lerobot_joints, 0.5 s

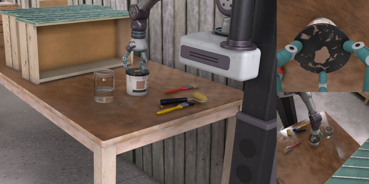R joints 2 80 49 50 0, 555 -19 111, 1 0 -100, 100 -4 1, 69, tips 0 -42 123, 36 21 123, -36 21 123. Torso joints 743. Camera -637 923 524, 74 -59 -32, -62 -79 3
{"j1.pos": 2.3, "j2.pos": 79.7, "j3.pos": 49.5, "j4.pos": 50.1, "j5.pos": 0.1, "grip.pos": 58, "thumb_x.pos": 0.0, "thumb_y.pos": -41.7, "thumb_z.pos": 123.1, "index_x.pos": 35.7, "index_y.pos": 20.6, "index_z.pos": 123.1, "middle_x.pos": -35.6, "middle_y.pos": 20.5, "middle_z.pos": 123.2, "t1.pos": 743.0}

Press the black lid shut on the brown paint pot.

{"j1.pos": 2.3, "j2.pos": 81.1, "j3.pos": 48.3, "j4.pos": 49.8, "j5.pos": 0.1, "grip.pos": 61, "thumb_x.pos": 0.0, "thumb_y.pos": -43.3, "thumb_z.pos": 123.1, "index_x.pos": 36.9, "index_y.pos": 21.0, "index_z.pos": 123.1, "middle_x.pos": -37.2, "middle_y.pos": 21.6, "middle_z.pos": 123.2, "t1.pos": 742.8}
